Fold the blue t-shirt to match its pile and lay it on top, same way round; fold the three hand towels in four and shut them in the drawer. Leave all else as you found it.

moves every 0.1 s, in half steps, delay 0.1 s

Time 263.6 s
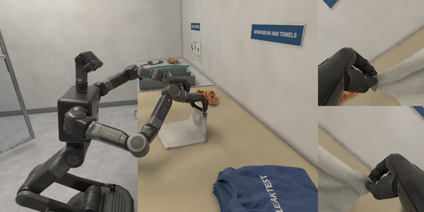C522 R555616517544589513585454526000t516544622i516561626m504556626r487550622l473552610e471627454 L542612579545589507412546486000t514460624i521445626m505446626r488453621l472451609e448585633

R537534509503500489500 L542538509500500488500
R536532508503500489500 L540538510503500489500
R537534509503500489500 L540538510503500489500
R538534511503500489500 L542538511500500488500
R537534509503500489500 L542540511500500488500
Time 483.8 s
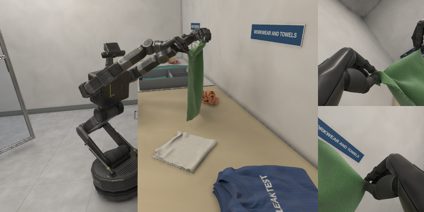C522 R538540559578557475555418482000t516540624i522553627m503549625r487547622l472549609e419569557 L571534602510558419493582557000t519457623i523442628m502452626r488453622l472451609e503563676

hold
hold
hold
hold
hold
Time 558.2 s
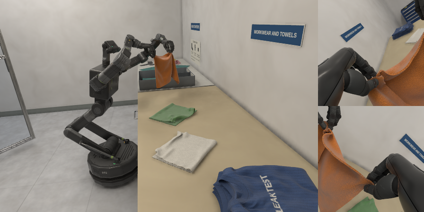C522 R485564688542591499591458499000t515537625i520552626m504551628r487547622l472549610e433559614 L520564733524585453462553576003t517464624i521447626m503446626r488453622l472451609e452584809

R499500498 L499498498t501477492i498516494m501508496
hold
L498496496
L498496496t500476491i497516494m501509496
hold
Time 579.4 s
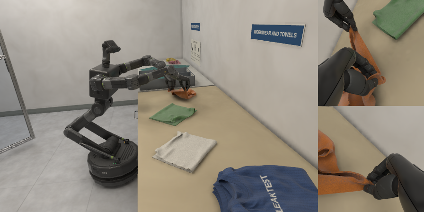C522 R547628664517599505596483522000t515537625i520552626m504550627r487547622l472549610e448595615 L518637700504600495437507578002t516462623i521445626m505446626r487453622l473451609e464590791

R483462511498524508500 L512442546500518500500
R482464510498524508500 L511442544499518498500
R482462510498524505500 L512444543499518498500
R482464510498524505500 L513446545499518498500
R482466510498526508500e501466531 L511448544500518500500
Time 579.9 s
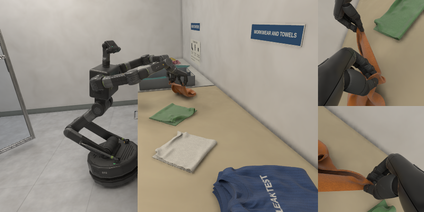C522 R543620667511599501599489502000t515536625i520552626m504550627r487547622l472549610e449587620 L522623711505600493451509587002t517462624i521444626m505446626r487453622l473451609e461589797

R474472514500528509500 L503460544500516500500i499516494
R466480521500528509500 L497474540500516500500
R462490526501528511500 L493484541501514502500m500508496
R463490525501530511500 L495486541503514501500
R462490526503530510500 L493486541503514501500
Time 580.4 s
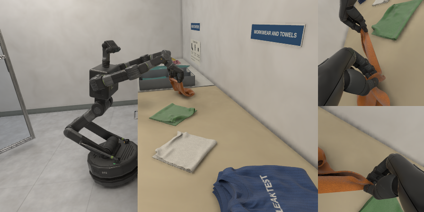C522 R535615673503600501597497477000t515536625i520551626m504550627r487547622l472549610e449580627 L522616722503600492463509592002t517462624i521444627m504446626r487453622l473451609e459589801

R460490527503530510500 L493486541502516499500
R460488527503530510500 L493484541500514500500
R460490527501530511500 L494484540501514502500
R460490527502528512500e502482540 L494484540503514501500e497494504
R461494524504528511500 L491490537503514501500e495496507
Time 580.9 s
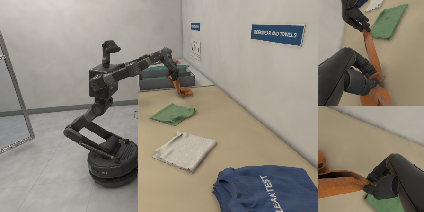C522 R525613681495600503588506452000t515536625i520551626m504551627r487547622l472549610e450576635 L521613731502600491476509597002t517462623i521444627m504446626r487453622l473451609e457590804

R456512511506524511500 L479512523502512499500e491506516
R451538497508518511500 L463540507503512501500
R449550487508514511500 L454554495504510500500
R449556487509512513500 L453558494504510500500
R448552488509514513500 L452558496503510501500
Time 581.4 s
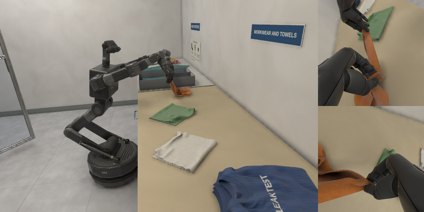C522 R513621683488599512578516439000t515536625i520551626m504551627r487547622l472549610e450579630 L512621733502600492486508599002t517462624i521444627m504446626r487453622l473451609e454594810

R448554488509514513500 L452556496503510501500
R448554488509514513500 L452556496503510501500
R448554488511512512500e496528463 L454558495503510501500
R448552488510512510500 L453558494503510501500e486516517
R448554488508514511500 L451558495503510501500
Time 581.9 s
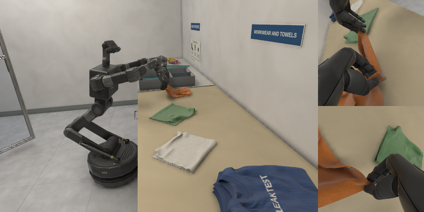C522 R501634681481596522568529433000t514536625i520551626m504551627r487547622l472549610e449586621 L501636732501600493495507600002t518462624i521444627m504446626r487453622l473451609e450600815

R446554489509514513500 L451556495503510501500
R446556489509514513500 L451560495503510501500
R448554488511514512500i500489496 L451558495504510500500
R448552488508512511500 L452554496504510500500
R451538490507508508500 L456542495
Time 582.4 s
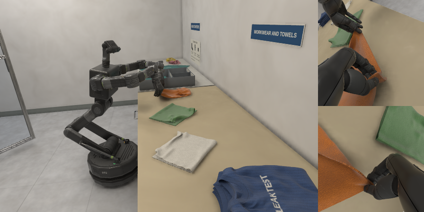C522 R488648679476592532556540428000t515536626i521550626m504550627r487547622l472549610e447595612 L489650731500600494504506600002t518462624i521444627m504446626r487453622l473451609e446605819

R457524492 L459532495
R459514493 L460524497
R461514492 L462520498
R474510494 L474514498
hold
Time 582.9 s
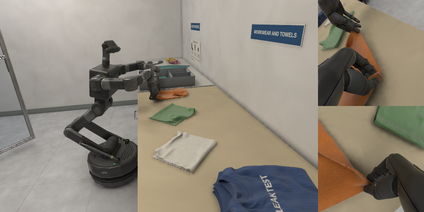C522 R479652679476591534554542427000t515535626i521550626m504550627r487547622l472549610e445598608 L481656730500600495505505600002t518462624i521444627m504446626r487453622l473451609e443607821

hold
hold
R495498496 L497500499
hold
R496490497502502504500 L498490501500500500500
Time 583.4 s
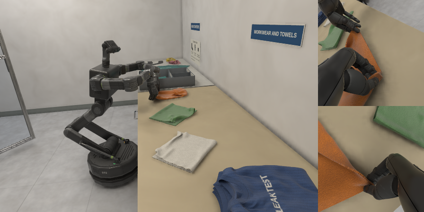C522 R479652678476591534554542427000t515535626i521550626m504550627r487547622l472549610e445598608 L481656730500600495505505600002t518462624i521444627m504446626r487453622l473451609e443607821

R496466500507510505500e495484496 L503466505498496501500e496484505
R495442503513518507500e493474492 L505440509497492499500e490476508
R493428504516522505500 L506428511496492500500e488476511
R491428505517524507500 L506426511496492500500
R491428505515524507500 L508426511496492500500
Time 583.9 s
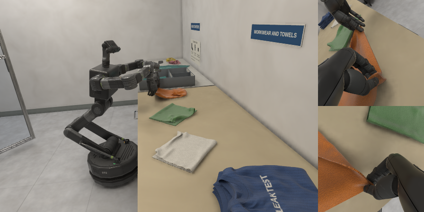C522 R478639680478586546541551425000t514535626i521550626m504550627r487547622l472549610e444593607 L482642732500600491500509600001t518462623i521444627m504446626r487453622l473451609e441603823

R492428507515524507500 L508426510496490500500
R492428507515524507500 L506428511496490500500
R491428505517524507500 L506424511496490500500
R491430505517524507500e487466493 L506426511496492500500
R492428507517524507500e483452493 L508426510496492500500e497474499
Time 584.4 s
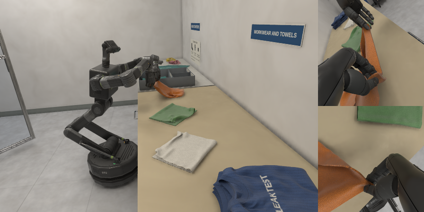C522 R477622683485578561522563425000t514535626i521550626m504550627r487547622l472549610e442586606 L484624734501599486493514599001t518462623i521444627m504446626r487453622l473451609e439599824

R492426507518524508500e485456497 L508424510495492498500
R489426506517522507500e486468496 L503424510495490498500
R488422502515518503500e485470494 L494420506495490498500
R483416498513514499500e477456495 L488414502495492498500
R480416497512514500500e470450491 L484414500495492498500
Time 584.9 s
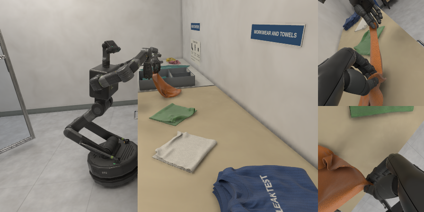C522 R475603685495569572507572431000t514535626i521550626m504550627r487547622l472549610e437576605 L484605736504598481486520597001t517462623i521444627m504446626r487453622l473451609e438592825

R480416497513514499500e470448496 L484414500495492498500
R481414499513512499500e467446498 L485412501495492498500
R482416496513512499500e470454498 L485414501495492498500t500481493
R482414496512512500500e473462501 L484414500495492498500
R482414496513514499500 L482414501495492498500
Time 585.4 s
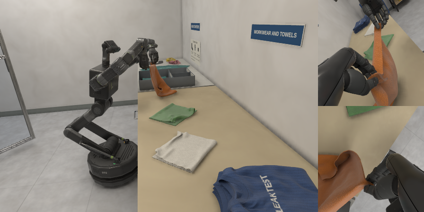C522 R472582685504561579499579439000t514536626i521550626m504550627r487547622l472549610e430563604 L481583736506597476480525595001t517461624i521444627m504446626r487453622l473451609e438585823

R481414499512514498500e475464505 L482414501495492498500i498517494
R481416499512512498500e467454507 L482412501493492499500m500509496
R480416497511512499500e468456508 L482414501493494499500
R480416497513514499500e474464510 L485414501495494498500t501480492
R481418499513514499500 L485416501495492498500i500517493m501509496
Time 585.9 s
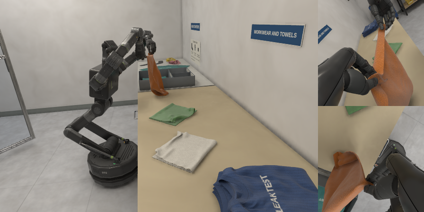C522 R468561686515553583493585447000t514536626i521550626m504550627r487547622l472549610e423553606 L477561737509595471474530592001t516462624i520445627m503446626r487453622l473451609e438576819

R483418498511512499500 L484414500495492498500
R483416498511512499500m500492496 L482414501494492497500
R480416497512514498500 L482414501494492497500
R478418498512514498500 L482414501495492498500e493454474
R483426498511512499500 L484422500495492498500e491454475
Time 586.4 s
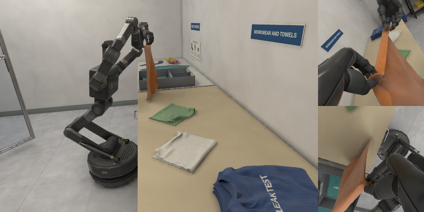C522 R464540686525545586488589457000t513536626i521550626m503549627r487547622l472549610e418546611 L474540737512593466468536588001t517462624i522445627m504446627r487453622l473451609e439566813

R489454497 L488452500
R495482498
hold
hold
L497498499
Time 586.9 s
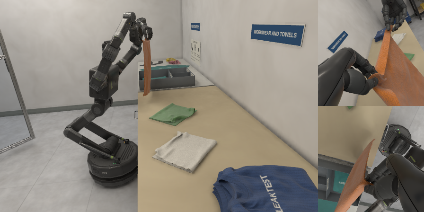C522 R464534686527543586487590459000t513536626i521550626m503549627r487547622l472549610e417544614 L473534737513593465467537587001t517462624i522445627m504446627r487453622l473451609e438563811

hold
hold
hold
hold
hold
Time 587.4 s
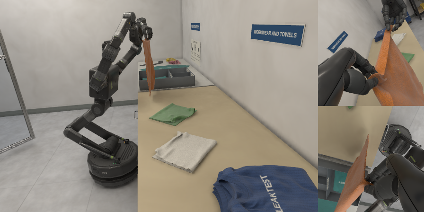C522 R464534686527542586487591460000t513536626i521550626m503549627r487547622l472549610e417544614 L473534737513593465467537587001t517462624i522445627m504446627r487453622l473451609e438563811

hold
hold
hold
hold
hold
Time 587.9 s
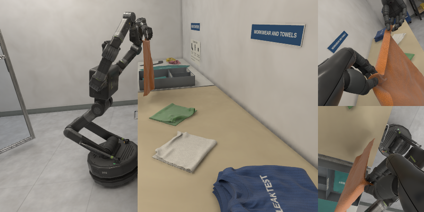C522 R464534686527542586487591460000t513536626i521550626m503549627r487547622l472549610e417544614 L473534737513593465467537587001t517462624i522445627m504446627r487453622l473451609e438563811

hold
hold
hold
hold
hold
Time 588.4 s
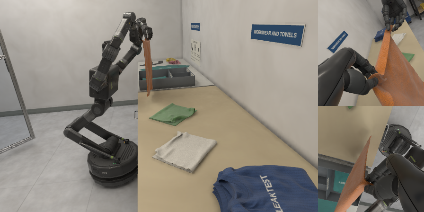C522 R464534686527542586487591460000t513536626i521550626m503549627r487547622l472549610e417544614 L473534737513593465467537587001t517462624i522445627m504446627r487453622l473451609e438563811

hold
hold
hold
hold
hold
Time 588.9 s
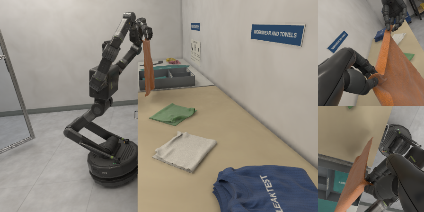C522 R464534686527542586487591460000t513536626i521550626m503549627r487547622l472549610e417544614 L473534737513593465467537587001t517462624i522445627m504446627r487453622l473451609e438563811

hold
hold
hold
hold
hold
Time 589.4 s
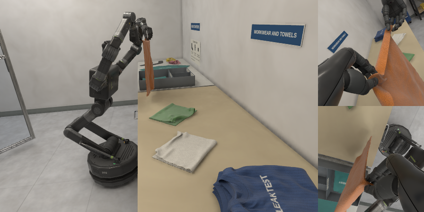C522 R464534686527542586487591460000t513536626i521550626m503549627r487547622l472549610e417544614 L473534737513593465467537587001t517462624i522445627m504446627r487453622l473451609e438563811

hold
hold
hold
hold
hold
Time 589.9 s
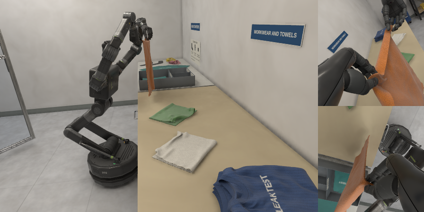C522 R464534686527542586487591460000t513536626i521550626m503549627r487547622l472549610e417544614 L473534737513593465467537587001t517462624i522445627m504446627r487453622l473451609e438563811

hold
hold
hold
hold
hold
